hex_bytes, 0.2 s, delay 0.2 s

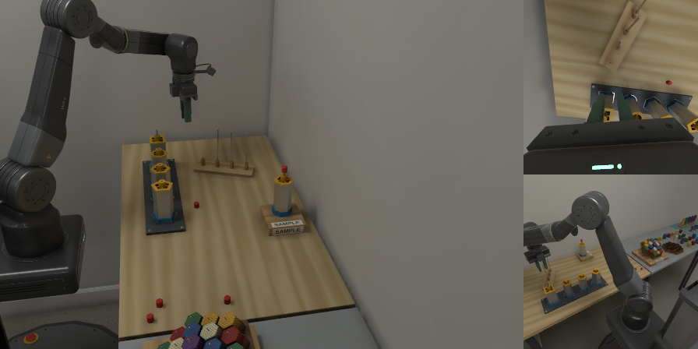R -218 672 1509, 1 100 1, 43 0 -90, 22. Base. Camera 1672, 2 50 86, 100 -4 0

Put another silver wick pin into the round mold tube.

997881844800800800CD1800800800
